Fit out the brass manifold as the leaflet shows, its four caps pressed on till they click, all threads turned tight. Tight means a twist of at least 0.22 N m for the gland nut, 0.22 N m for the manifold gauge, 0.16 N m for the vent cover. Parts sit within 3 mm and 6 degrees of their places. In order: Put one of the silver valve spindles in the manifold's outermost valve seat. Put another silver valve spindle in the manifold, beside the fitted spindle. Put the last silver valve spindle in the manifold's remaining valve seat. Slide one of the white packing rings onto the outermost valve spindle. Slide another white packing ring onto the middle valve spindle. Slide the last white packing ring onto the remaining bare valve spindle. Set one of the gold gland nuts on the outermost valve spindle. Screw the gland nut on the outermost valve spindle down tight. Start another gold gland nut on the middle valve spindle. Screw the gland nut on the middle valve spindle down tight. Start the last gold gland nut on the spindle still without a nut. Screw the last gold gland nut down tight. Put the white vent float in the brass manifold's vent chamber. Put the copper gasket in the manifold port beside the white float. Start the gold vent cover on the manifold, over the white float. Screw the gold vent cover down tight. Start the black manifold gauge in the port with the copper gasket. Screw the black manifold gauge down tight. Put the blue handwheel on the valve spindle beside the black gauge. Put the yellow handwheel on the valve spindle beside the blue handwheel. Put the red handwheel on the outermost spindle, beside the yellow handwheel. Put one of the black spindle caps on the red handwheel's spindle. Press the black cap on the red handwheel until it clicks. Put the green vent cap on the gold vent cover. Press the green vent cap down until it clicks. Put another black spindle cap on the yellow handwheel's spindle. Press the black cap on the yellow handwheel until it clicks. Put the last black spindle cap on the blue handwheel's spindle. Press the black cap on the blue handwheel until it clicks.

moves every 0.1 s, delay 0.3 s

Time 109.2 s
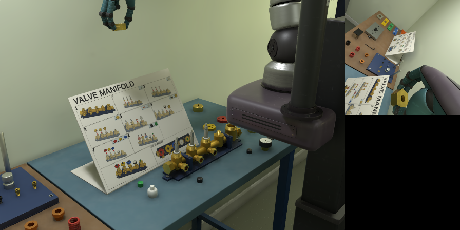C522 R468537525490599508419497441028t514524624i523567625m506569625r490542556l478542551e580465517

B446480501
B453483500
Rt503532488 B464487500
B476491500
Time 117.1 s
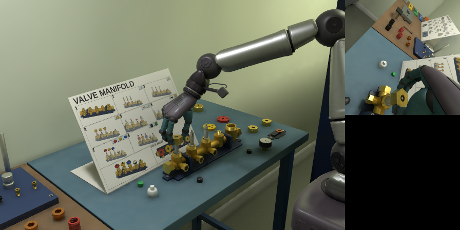C522 R503620509494599510417500445028t516525624i524567625m507569625r490542556l478542551e609538505

R501505500
R501506500
R501506500
R501506500
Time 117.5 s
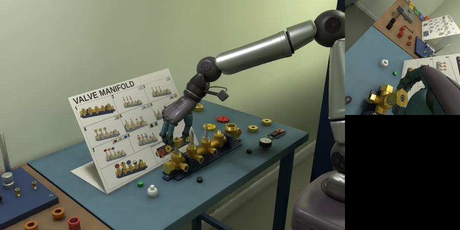C522 R503623509494599510417500445028t516525624i524567625m507569625r490542556l478542551e608539507

R501506500
R501506500
R501506500
R501505500
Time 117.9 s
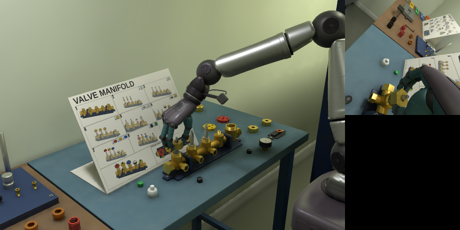C522 R503625509494599510417500445028t516524624i524567625m507569625r490542556l478542551e608539508

R501505501
R501505501
R501506500t502531489
R501506500
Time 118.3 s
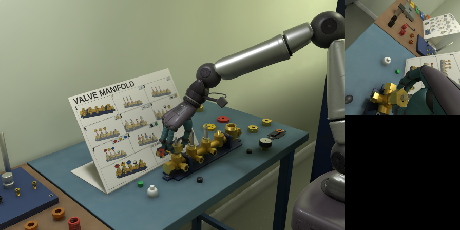C522 R503627509494599510417500445028t516524624i524567625m507569625r490542556l478542551e607540509

R501506499
hold
R501502500
R501499500
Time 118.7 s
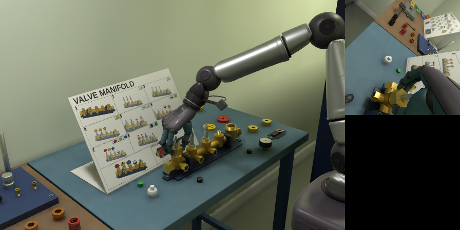C522 R503630509494599510417500445028t517525624i524567625m507568625r490542556l478542551e606541510

hold
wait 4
R500499501t500527491i499489497m498486494
Rt500512497i500495499m499494498
Rt500499500i500501500m501501500
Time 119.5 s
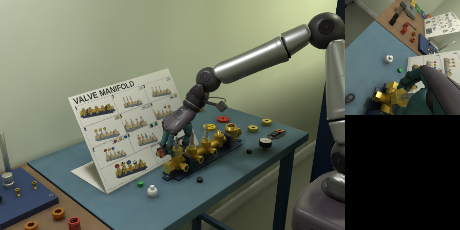C522 R503630509494599510417501445028t516525624i524567625m506568625r490542556l478542551e606541510

Rt500497500i500503500m501503500
Rt500496500i499505500m500504500
Rt499492500i499510500m500509500r500500503l500499501
Rt499493500i500507500m500507500r500499504l500498505
Rt499497500r500497504l500499504
Rr500499505
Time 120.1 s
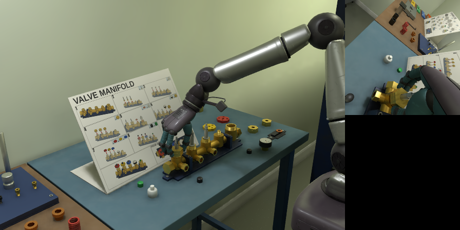C522 R503630509494599510417500445035t517521624i524570625m507571625r490542556l478542551e606541510

R501499500498498499500r500499505l500500502
R501499500495495497500r500500504
R500499501494488496500l500500502
R501499501495480496500r500500501
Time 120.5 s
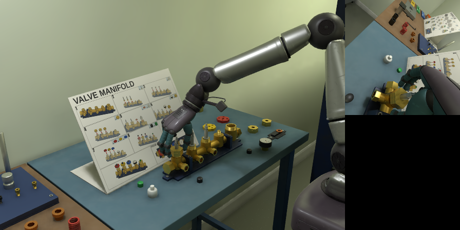C522 R503630509494599510417500445047t516515624i524577625m507578625r490540562l478540556e606541510

R501499501496473496500r500500501l501500502
R501499500497469496500
R501499500498466497500
R501499500499465498500l500499501
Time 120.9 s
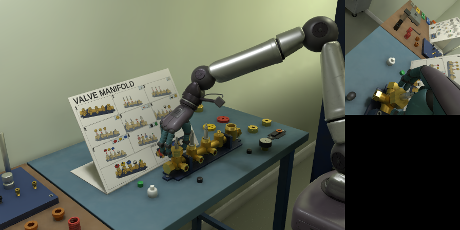C522 R503630509497600504424500435047t516516624i524577625m507578625r490540565l478540558e604545516

R501499500500465499500
R501499500500466500500
R501499500500470500500
R502499499500474500500
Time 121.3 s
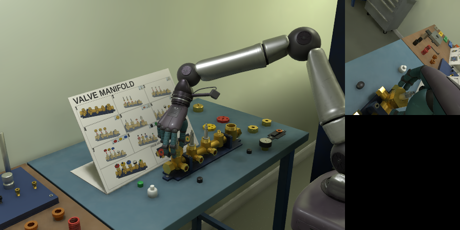C522 R503630509500600500460500408047t516516624i524577625m507578625r490540566l479539559e594556526

R502499499500479500500
R502499499500483500500
R501499500500490500500
R501499500500495499500
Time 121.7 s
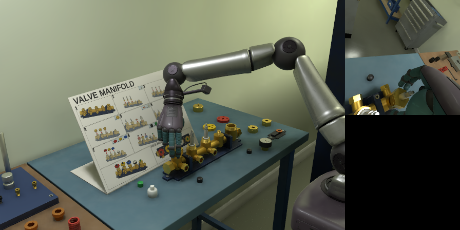C522 R503630509499600500495500400047t516516624i524577625m507578625r490540566l478539560e586562529

hold
hold
hold
Rt499505500i500496500m499495500
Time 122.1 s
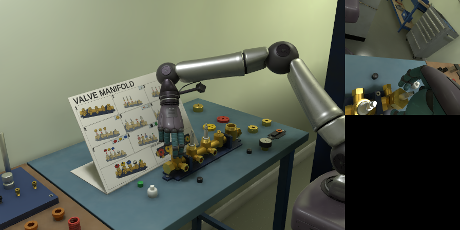C522 R503630509500600500507500400047t516516624i524577625m507578625r490540566l478539560e584564529

hold
Rt500505500i500496500m500495500
Rt500504500i500496500m500495500
Rt500504500i500496500m500495500
Rt500504500i500496500m500495500
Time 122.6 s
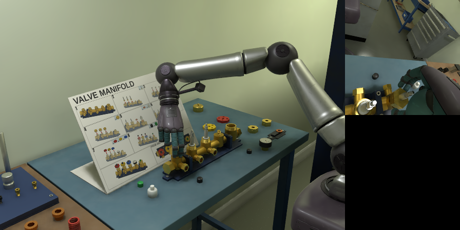C522 R503630509500600500507500400039t515520624i524574625m506574625r490540566l478539560e583564529

Rt500499500i500496501m500500499
Rt501506499i499498500m500497499l501500499
Rt501515497i499495499m500493498r500500497l501500497
Rt502523494i498492497m500489496
R501499500500502501500t502521494i499491497r500500497l501500497
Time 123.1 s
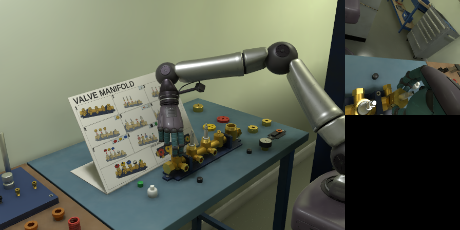C522 R503630509500600500507500400033t515521625i524570626m506570625r490540566l478539560e583564529

R501499499500507501500t502522494i499490497m499488496r500500497l501500497
R502498499500515500500t502519495m499489497r500500497
R502498499499526500500t502514497i499493499m499491498r500500497l500500498
R501498499499537500500r500500497l500500498
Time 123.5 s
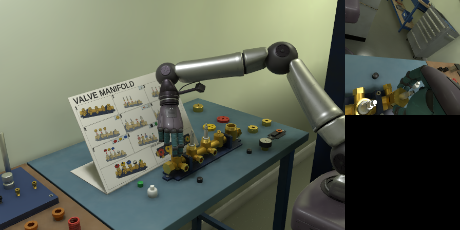C522 R503630509500600500506500400029t515525624i524569625m507569625r490540563l479539556e583564529

R501498500499550501500m500492497l500501498
R501498500500560501500t502518496i499492498m500491497r500501498
R501499500500565501500t502520495l500501499
R501499500500567501500t502522494i499491498m499489496l500501499
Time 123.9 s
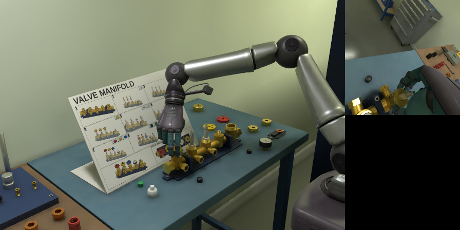C522 R503630509500600500465500406030t515523624i524569625m506568626r491540559l479539553e593556526

R501499500500567501500r499501499
R501499500500564501500t503522494l500501499
R501499500500554501500r500501499
R501498500500545501500
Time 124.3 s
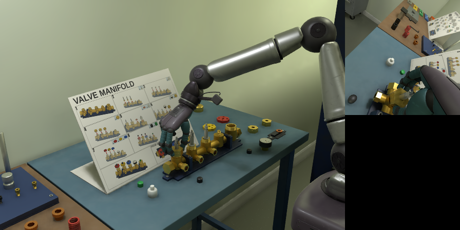C522 R503630509501600500414501450029t514524624i524568625m506568626r491540557l479541552e603544515

R500498500500540501500
R500498500501538501500r499502499
R500498499501537501500
R500498500501537501500
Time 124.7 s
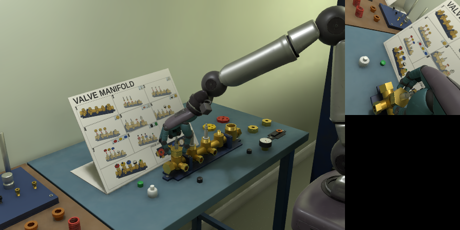C522 R503630509501600499401501512028t514524624i524568625m506568626r490541556l478542551e604534492

R501498500501538501500
R500498500501543500500
R500498500502549500500
R500498501502555500500
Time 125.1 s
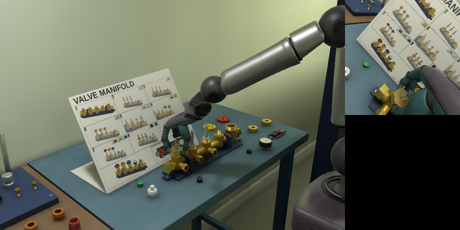C522 R503630509501600498416501554028t514524624i524568625m506568626r490543556l478542551e601533479

R501498501502561500500
R501498501502565500500
R501498501501567499500
R501498501501567499500
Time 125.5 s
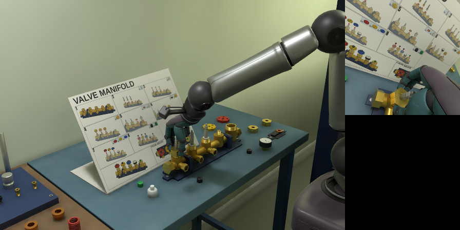C522 R503630509500600498460501592028t514524624i524568625m506568626r490543556l478542551e594534471

R501498500501567499500
R501498500501567499500
R501498500500568499500
R501498500500562499500
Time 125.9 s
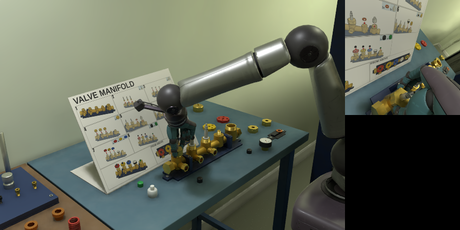C522 R503630509499600499547501588028t514524624i524568625m506568626r490543556l478542551e573544466

R501498500500553498500
R502498500500536498500
R502498500499520499500t505521494i499490497
hold
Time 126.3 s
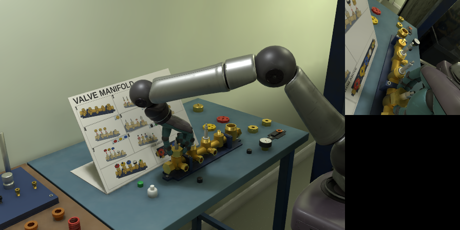C522 R503630509499600500592501539028t513525624i524568625m506568626r490543556l478542551e561554468

hold
hold
R502498501500498499500t503513497i499494498m500493497
R502498501501495499500t501504499i500498499m500498499
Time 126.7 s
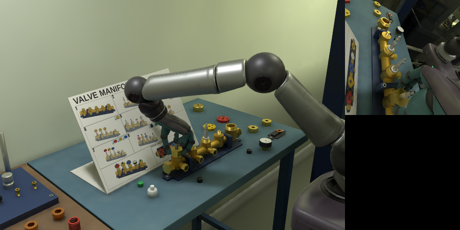C522 R503630509499600500599501515028t515525624i524568625m506568626r490543556l478542551e557558472

R502498501501487499500t500499500i500501500m500501500
R501498501501477500500t500497500i500503500m500504500
R501498501500461500500t500496500i500505500m500507500
R501499500500447500500t500492500i500508500m500509500r500499502l500499501
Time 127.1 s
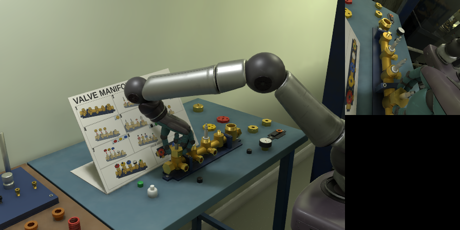C522 R503630509500600500598500521031t515523624i524570625m506569626r490543556l478542551e557558471

R501499499500438500500t500494500i500505500m500506499r500498506l501498505e540467489
R501498499501434500500t500497500r500499504l500499504
R501498499501433500500m501500500r501497504l500499503
R501499499501433500500t500501500r501498504l501498503
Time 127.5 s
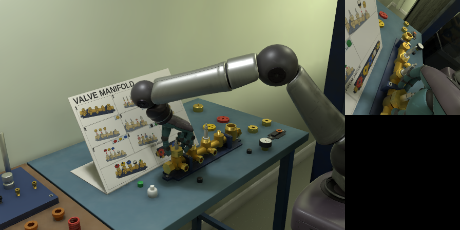C522 R503630510500600500572501569047t515516624i524577625m506578626r490542558l478540553e566550466

R501499499500433500500
R501499499500433500500r500500502l501500502
R501499498500435501500r499501501
R501499498500437501500r499501501l500500501
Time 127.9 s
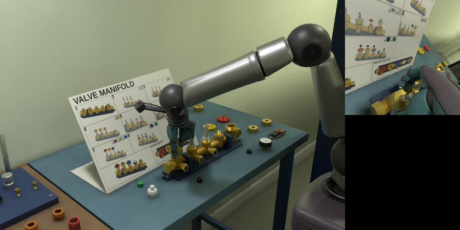C522 R503630510500600500510500599047t515516624i524577625m507578625r491539563l479538557e579541467

R502499499500445501500r500501501l500500501
R501498500500453501500r500500501l500500501
R501499500500460502500r500500501
R501499500500462502500
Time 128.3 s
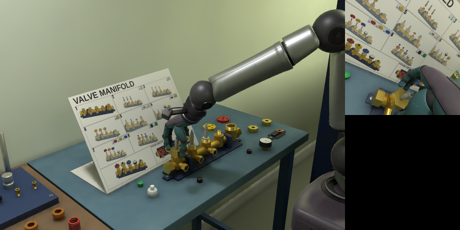C522 R503630509501600499432501573046t515516624i524577625m507578626r490540565l479538559e598533473

R501499501500463501500
R501498501500463501500
R500498501499463501500
R501499500499458501500
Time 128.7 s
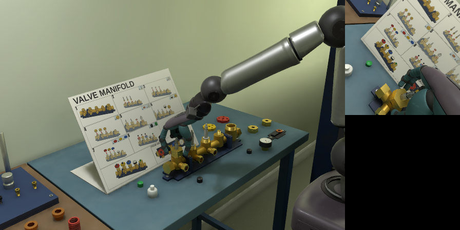C522 R503630509501600500406501533046t515516624i524577625m507578626r490540566l479539559e602533482

R501498499499451501500
R501497499499443501500e499527570
R501497500498438501500
R501497501498435501500
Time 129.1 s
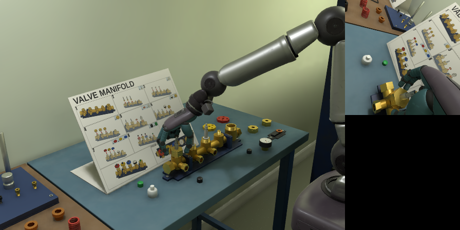C522 R503631509501600501401501484046t515516624i524577625m507578626r490540566l479539559e604536497

R501498501498434500500
R502499500499433500500
R502500500499433499500
R502500500499433499500
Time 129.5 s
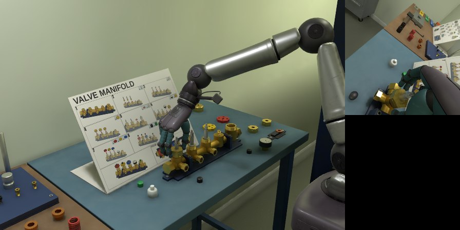C522 R503630509500600501440501420046t515516624i524577625m507578626r490540566l479539559e599549520

R502500500500433499500
R502500500500438499500
R502499499500449499500
R502499499500464498500
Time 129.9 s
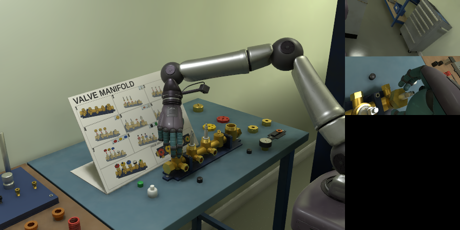C522 R503630509499600500516501401046t515516624i524577625m507578626r490540566l479539559e582564528

R502499500500480498500
hold
hold
hold
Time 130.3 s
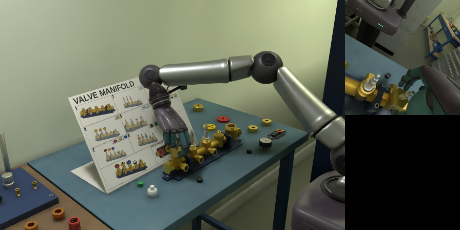C522 R503630509499600500559500419046t515516624i524577625m507578626r490540566l479539559e572570525

hold
Rt500505500i500496500m500495500
hold
Rt500505500i500496500m500494500
Rt500504500i500496500m500494500
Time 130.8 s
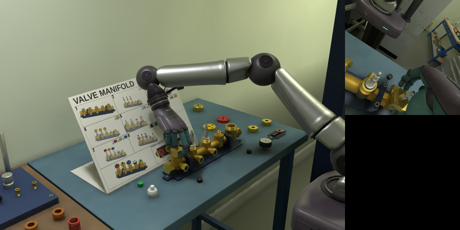C522 R503630509500600500562500422044t515517624i524576625m507576626r490540566l479539559e570571524

Rt500504500i500496500m500494500
Rt500501500i500496500m500499499
Rt500499500i500496500m500500499
Rt501507499i500498500m499495499r500500499
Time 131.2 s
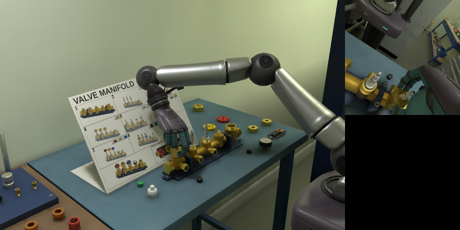C522 R503630509500600500562500422033t515522625i524570625m507570626r490540566l479539559e570571524

Rt501516497i499495499m499491498r500500497l500501498
Rt502523494i499491498m499488496l501500497
R501499500500502501500m500488496r500500497l501501497
R502499500500507501500i499490497m500487495r500500497l501501497
R502499499500516500500r500500497
R502499500500526500500r500500497l500500498
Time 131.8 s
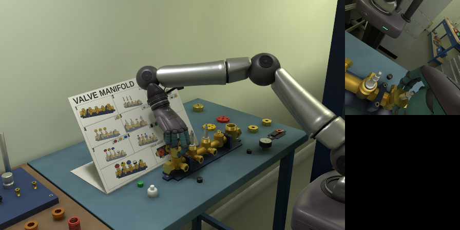C522 R503630509500600500562500422030t515524624i524570625m506569626r490540563l479539557e570571524

R501499500500537500500
R501498500500549501500t502522494m499487496r500501497l500500498
R501498500499558501500
R501498500499563501500
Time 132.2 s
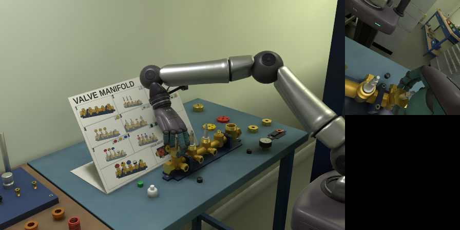C522 R503630509500600500544500410030t514524624i524569625m507569625r490540560l479540554e576568527

R501498500499565501500r500501499l500501499
R501498500499565501500
R501499500499565501500
R501499500499565501500t503522494r499501499l500501499
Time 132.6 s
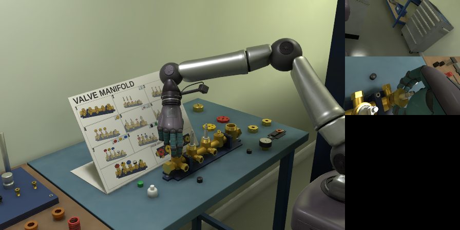C522 R503630509500600501478501402029t514524624i524569625m506568626r490541557l479540552e592556526

R501499500500564501500
R501499500500561501500
R501499500501557501500
R501499500501549501500
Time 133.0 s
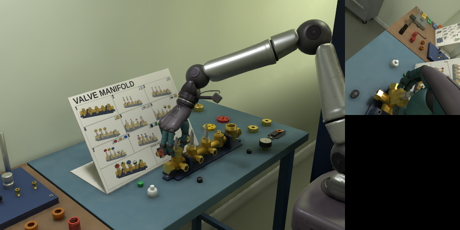C522 R503630509501600500416501446029t514524624i524569625m506568626r490542556l478542551e604541510

R501498500501543501500
R501498500500539502500
R501498500500537501500
R501498500501537501500
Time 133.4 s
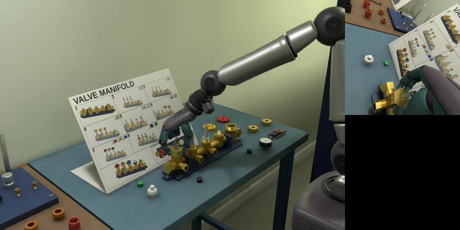C522 R503631509501600500400501509029t514524624i524569625m506568626r490542556l478542551e604534488

R500498500501538501500
R500498500502540501500
R501498500502546501500
R501498501502553500500
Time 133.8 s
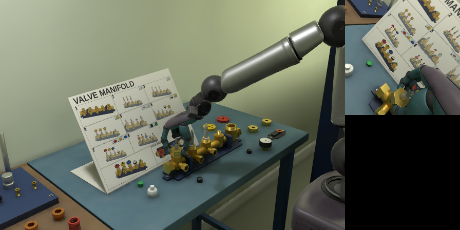C522 R503631509501600499412502547029t515524624i524569625m506568626r490542556l478542551e601533479

R501498501501559500500
R501498501501563500500
R501498501502565500500
R501498500502565499500
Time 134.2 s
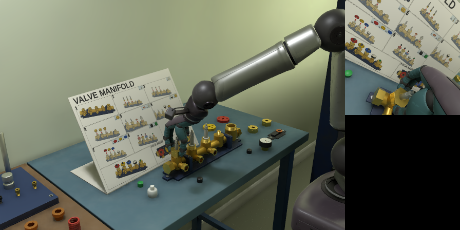C522 R503631509500600499456501590029t514524624i524569625m506568626r490542556l478542551e592535469

R501498500501565499500
R502498500501564499500
R502498500500564499500
R502498500500563499500
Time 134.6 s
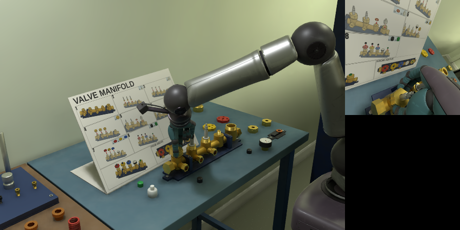C522 R503631509499600499531501595029t514524624i524569625m506568626r490542556l478542551e575544465

R502498500500556499500
R502498500500545499500
R502498500500529499500
hold
